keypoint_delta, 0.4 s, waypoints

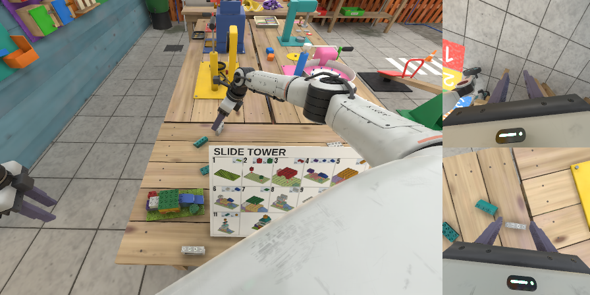R -11 549 611, -35 92 16, 42 0 91, 77. L -516 532 199, 0 100 0, -46 0 89, 41. Base. Head -29 50. Camera 611, 0 77 64, 100 0 0

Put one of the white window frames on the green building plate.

R500523499 L500500500 B500500500
